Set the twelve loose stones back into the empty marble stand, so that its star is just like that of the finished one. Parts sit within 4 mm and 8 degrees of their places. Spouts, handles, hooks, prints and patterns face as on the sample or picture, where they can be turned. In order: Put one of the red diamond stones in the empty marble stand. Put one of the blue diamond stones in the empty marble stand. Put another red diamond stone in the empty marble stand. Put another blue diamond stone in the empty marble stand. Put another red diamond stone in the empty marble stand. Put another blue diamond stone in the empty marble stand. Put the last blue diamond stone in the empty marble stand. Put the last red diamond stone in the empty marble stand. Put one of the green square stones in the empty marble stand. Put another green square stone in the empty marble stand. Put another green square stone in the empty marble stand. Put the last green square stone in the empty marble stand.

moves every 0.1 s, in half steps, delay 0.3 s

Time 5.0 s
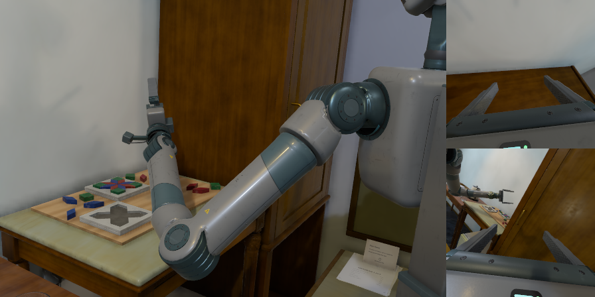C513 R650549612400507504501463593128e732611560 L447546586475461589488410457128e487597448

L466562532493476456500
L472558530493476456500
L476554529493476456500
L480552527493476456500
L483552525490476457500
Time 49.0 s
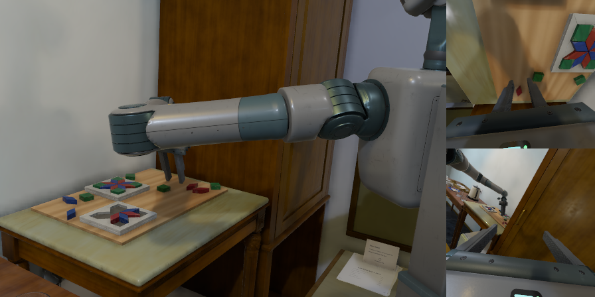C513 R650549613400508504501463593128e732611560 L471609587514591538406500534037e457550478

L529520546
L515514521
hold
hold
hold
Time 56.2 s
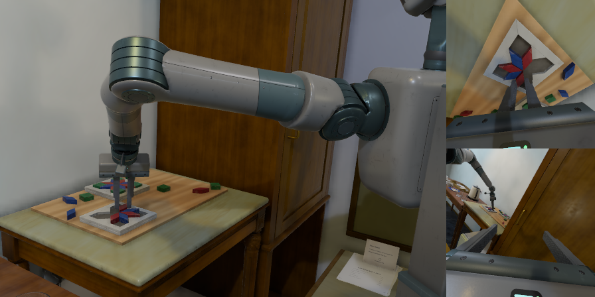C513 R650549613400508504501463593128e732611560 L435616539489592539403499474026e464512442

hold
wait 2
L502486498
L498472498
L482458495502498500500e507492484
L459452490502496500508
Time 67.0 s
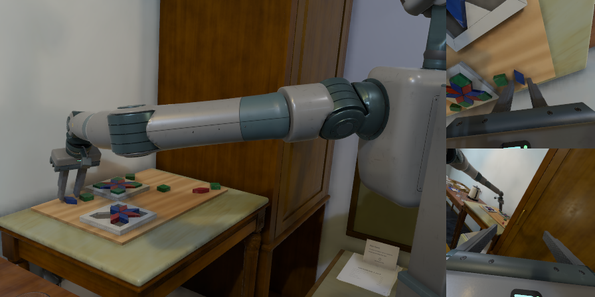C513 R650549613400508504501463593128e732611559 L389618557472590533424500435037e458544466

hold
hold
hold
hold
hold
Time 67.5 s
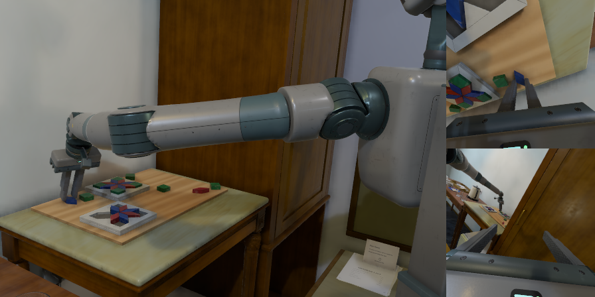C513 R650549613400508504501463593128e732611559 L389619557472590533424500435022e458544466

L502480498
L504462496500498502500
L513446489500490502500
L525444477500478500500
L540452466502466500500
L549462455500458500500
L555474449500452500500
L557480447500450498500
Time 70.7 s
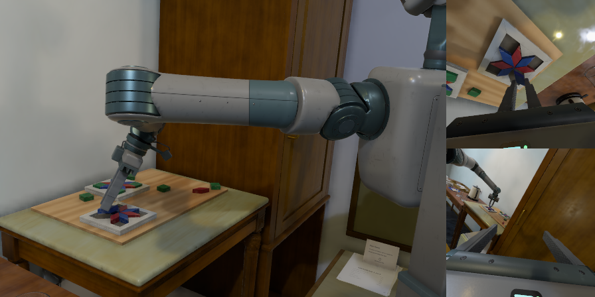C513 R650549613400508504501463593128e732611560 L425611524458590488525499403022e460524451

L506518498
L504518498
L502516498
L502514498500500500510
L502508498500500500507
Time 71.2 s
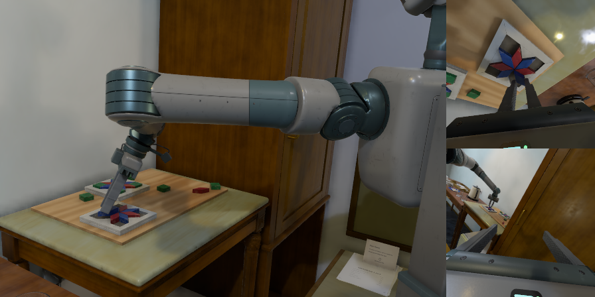C513 R650549613400508504501463593128e732611560 L426614524459590489526500403022e460525451

hold
hold
hold
hold
L502484498
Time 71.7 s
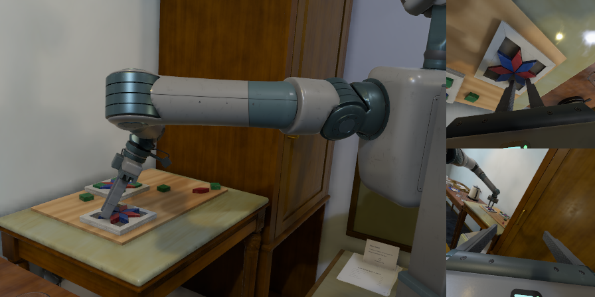C513 R650549613400508504501463593128e732611560 L426617524459590489526500403029e459526452

L506472500
L521462519500502502500
L542460544500506500508
L566466574500510500500
L581472593500514500500
L592482605500516500500e487590581
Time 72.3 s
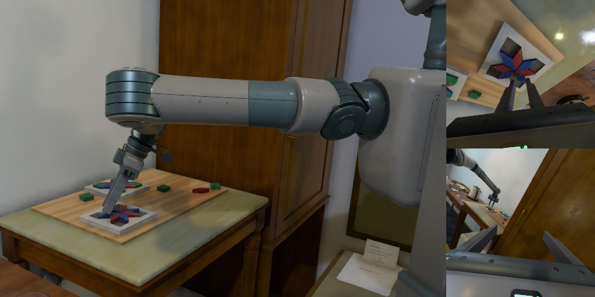C513 R650549612400508504501463593128e732611559 L428612527458590490525500403030e459526452

L596486610500516498500e492596600
L598488612500516498500e498594612
L598492612500516498500e505592620
L598494612500516500500
L598498610500516500500e517568631
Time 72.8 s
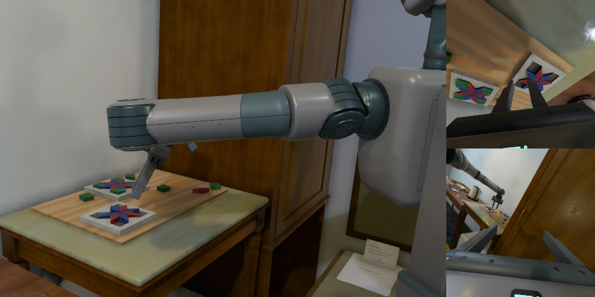C513 R650549613400508504501463593128e732611560 L446608548458591494514500401037e457544469

L600500610500516500500e516536633
L598502612500516500500e516508633
L598504612500516498500e520492633
L596508610500516498500e523478629
L589514599500516498500e525472618
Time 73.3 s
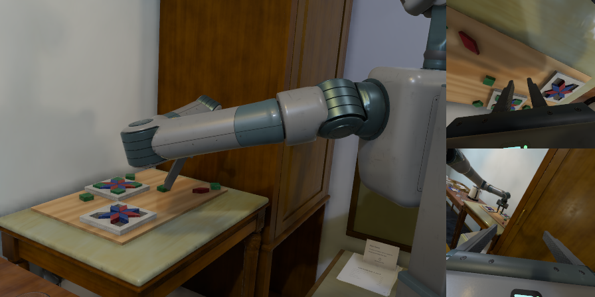C513 R650549613400508504501463593128e732611560 L467608571458591498503500400037e460556495

L577518585502514498500e526472602
L557520561e522484571
L536520538502506500500e517496547
L519514519
hold
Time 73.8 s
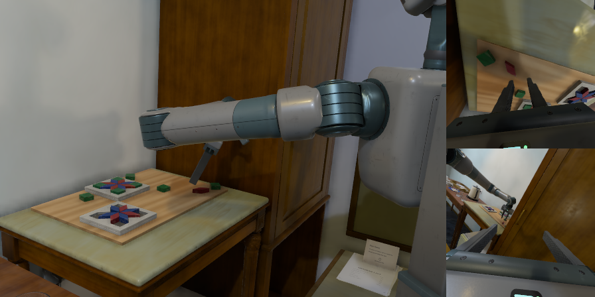C513 R651549613400507504501463593128e732611559 L484612592459591502493499400037e465552518

hold
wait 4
L498498496
hold
L498498498
hold
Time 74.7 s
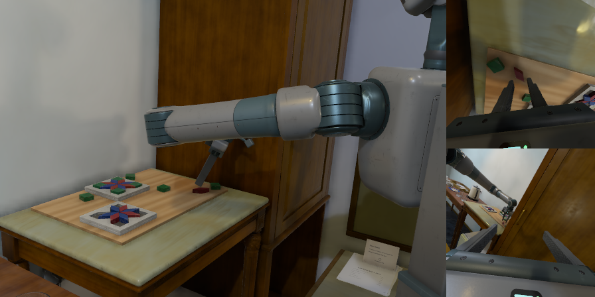C513 R650549613400507504501463593128e732611559 L486614594459591503491500400037e466552521

hold
L500498498
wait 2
L500502498500500498500
L500506500
L500514500
L502520500
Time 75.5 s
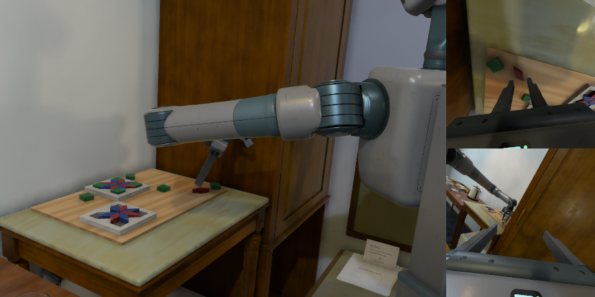C513 R650549613400507504501463593128e732611559 L486614594459591503491500400037e466552521

L502522500
L502518498
hold
hold
hold
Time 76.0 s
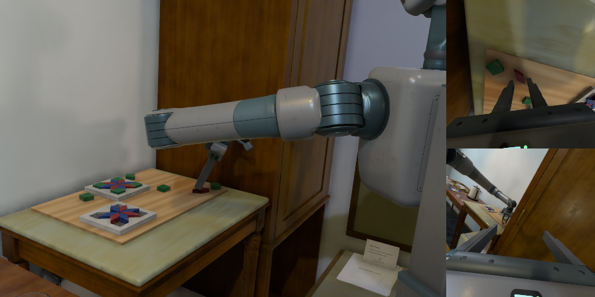C513 R650549613400507504501463593128e732611559 L486617594460592503491500400037e466554521

L500498498500498500463
hold
hold
hold
hold
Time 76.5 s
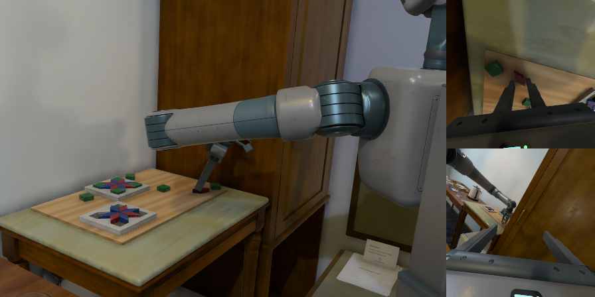C513 R650549613400507504501463593128e732611559 L486618594460592503492500400021e467554521

hold
L500480498
L496464496500502500500
L481452479500504500500
L462450458500508500500
L438458434500512500500
L419466415500516500500
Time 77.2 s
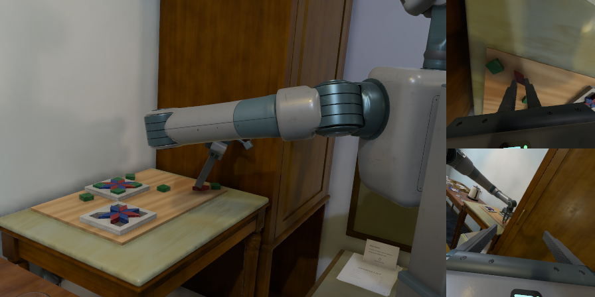C513 R650549613400507504501463593128e732611559 L485614594460592503491500400021e466552520

L407476403500518500500
L402482398500520500500e466450352
L402486396500520500500
L402490396500520500500
L402492396498520500500
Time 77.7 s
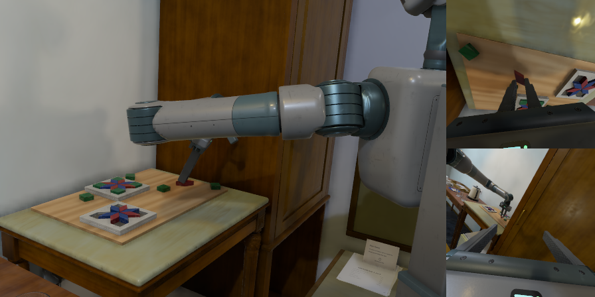C513 R650549613400507504501463593128e732611559 L469607577461592508480500402021e458544496

L402496396498520500500
L402496398500520502500
L402500396500520502500
L402502396500520502500
L404504398500520500500
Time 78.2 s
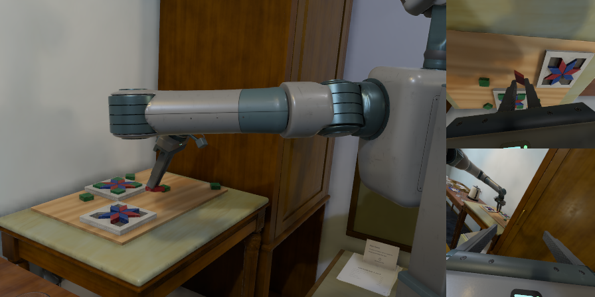C513 R650549613400507504501463593128e732611559 L448606556462592513466499406021e457534464

L411508407500518500500
L423512417500516500500
L443514439500512502500
L464514460
L483510479
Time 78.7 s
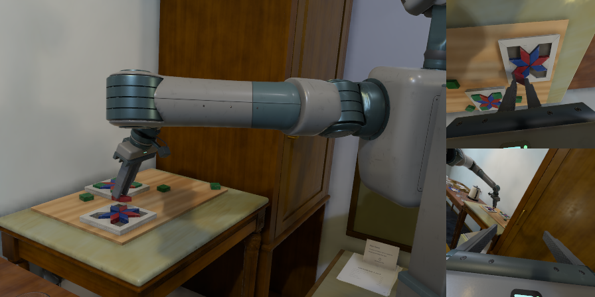C513 R650549612400508504501463593128e732611559 L430608538464592518454499411021e461525445

hold
hold
hold
hold
hold
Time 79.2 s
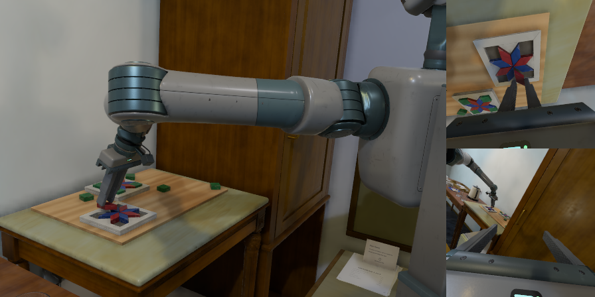C513 R650549613400508504501463593128e732611560 L424611531464591519450499413021e464522439

hold
L506498500
hold
hold
L502496498
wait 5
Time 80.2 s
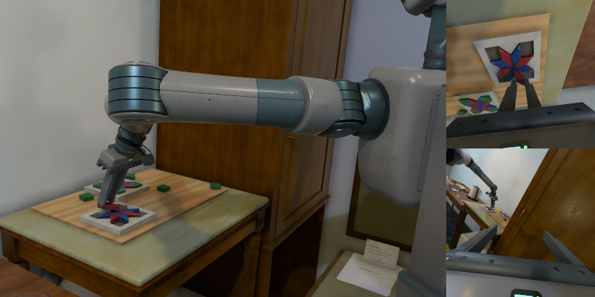C513 R650549613400508504501463593128e732611559 L424611531464591519450499413021e464522439

L502500500502502500500
L500504500
L504510498e500508496
L508516496
L508518496
L506518496500500498510
L504512498500500498507
hold
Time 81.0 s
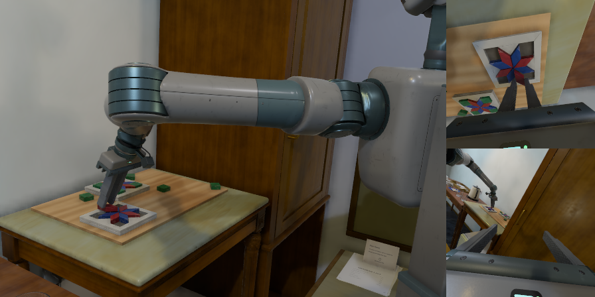C513 R650549613400508504501463593128e732611560 L424613531465591520450500414021e464523439

hold
hold
hold
L502484498
L504472502
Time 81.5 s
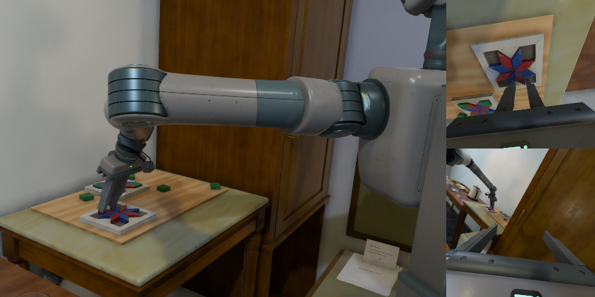C513 R650549613400508504501463593128e732611560 L425615531466592520450500414028e464523439

L513464523
L525464548500502502518
L540470578500504502500
L548478599500506500500
L554486611500508500500
L557490617500508500500
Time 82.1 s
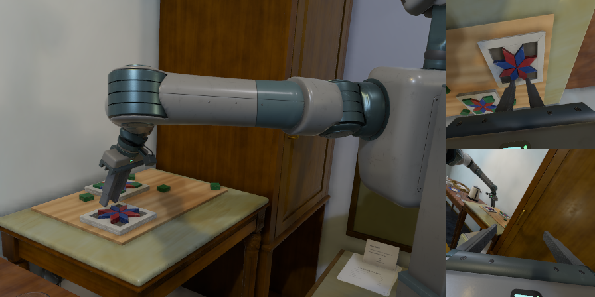C513 R650549612400508504501463593128e732611560 L427610536465592520449500414042e462524443

L559494620502508500500
L559496620502506500500
L559498620500506500500
L559502620500508502500
L559506618500508502500e497538622
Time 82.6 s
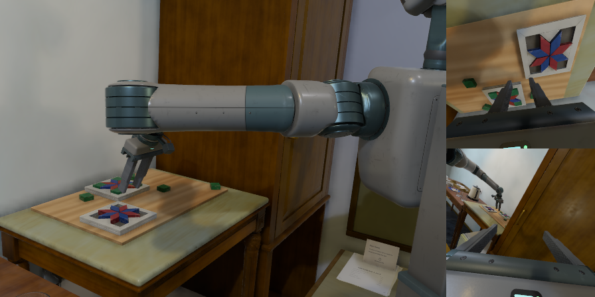C513 R650549613400508504501463593128e732611560 L438608559467592522445500417046e457534463

L558510613502508502500e503532620
L552514603502506500500
L545518585500506500500
L531520560
L520518537
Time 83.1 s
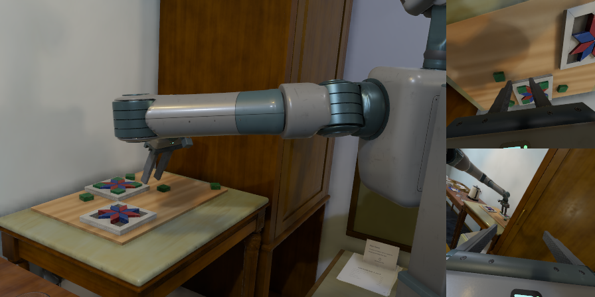C513 R650549613400508504501463593128e732611559 L450609584467591524441499420046e456541487

L509512517
hold
hold
hold
hold
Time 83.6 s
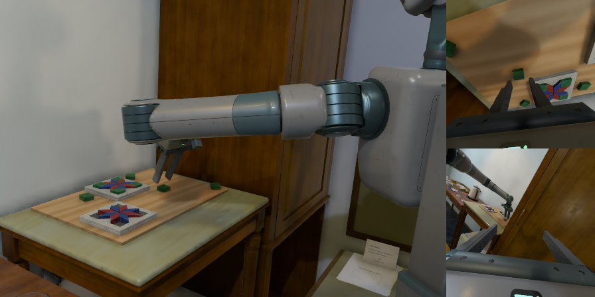C513 R650549613400508504501463593128e732611559 L455613595468592524439499421046e458545496

hold
L502498498
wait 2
L502502500
L502506500502500500500
L502516502
L500522500
L500520500
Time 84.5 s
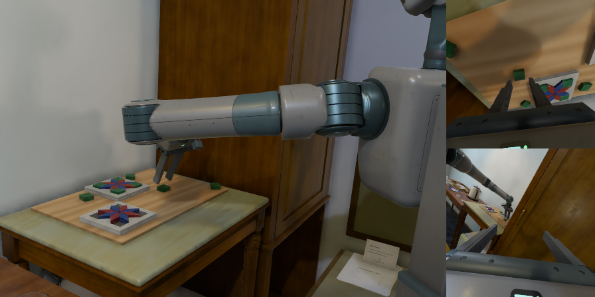C513 R650549613400508504501463593128e732611559 L455614595468591524439500421046e458545496

L500516500
hold
hold
hold
L502498498500502500460
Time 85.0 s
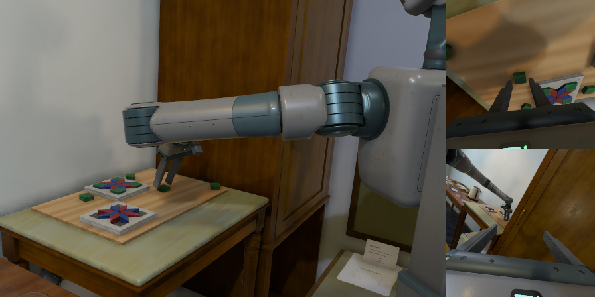C513 R650549613400508504501463593128e732611559 L455618595468591525439500421046e458547496

L502498498500502500460
L502498498500500500468
hold
hold
L500498498
hold
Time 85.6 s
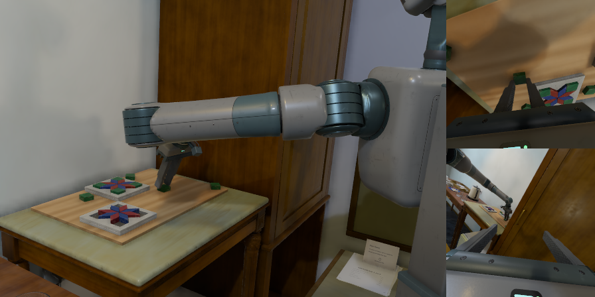C513 R650549613400508504501463593128e732611559 L455618595468591525439500421031e458547496

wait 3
L500498498
hold
hold
L500482498
L500464494
L495452480500490500500
L490452461500478500500
L485460441500466500500
L482468427500456500500
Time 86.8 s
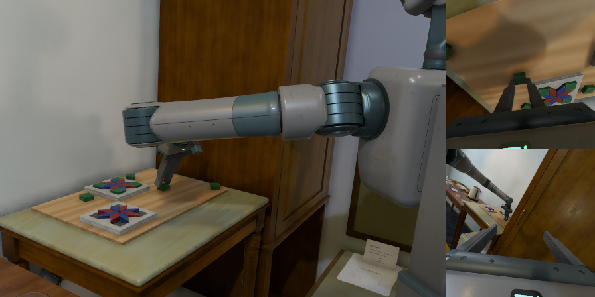C513 R650549613400508504501463593128e732611559 L455615595468591525439500421031e458545495

L481478417500452500500
L479484413500450500500
L479486413500450500500
L479488413498448500500
L481490413498448500500
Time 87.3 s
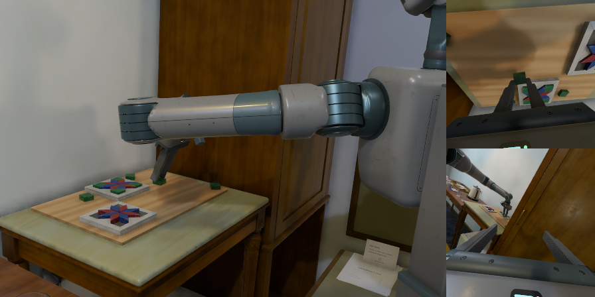C513 R650549613400507504501463593128e732611559 L451608582462591516462500407031e456542488

L481492413498448500500e498486468
L481494413500450500500e498480464
L483494413500450500500
L483496413500450500500
L483496413498450500500
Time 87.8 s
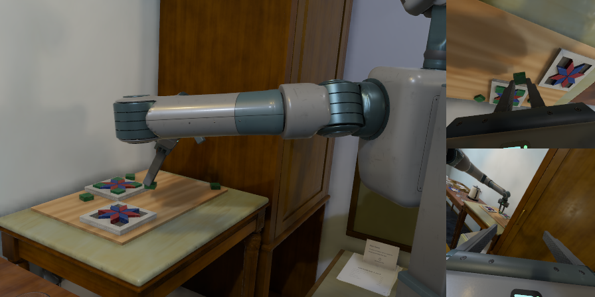C513 R650549613400508504501463593128e732611559 L447607564460591501498500400031e456539479

L483498413498450500500
L483498413498450502500
L485500413500450502500
L485500413500450500500
L485500413500448500500
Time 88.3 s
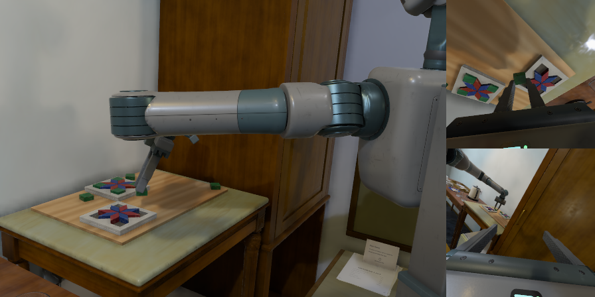C513 R650549613400508504501463593128e732611560 L443606546462591486534500406031e456536471

L485502415498448500500
L487504415498450500500
L487506417500450500500
L486508421500454500500
L490512431500460500500
